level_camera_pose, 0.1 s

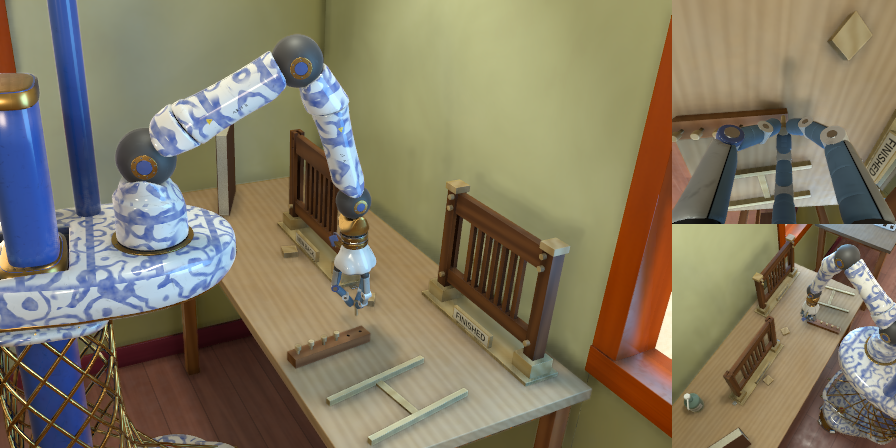R 79 851 1354, 8 100 3, 100 -8 2, 6, tips 0 -12 146, 10 6 146, -9 5 146. Base. Camera 1635, 2 44 90, 100 -4 0
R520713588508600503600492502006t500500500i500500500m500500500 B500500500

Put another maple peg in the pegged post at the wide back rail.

R515708599519598509598481496000t500516491i481489487m520488485
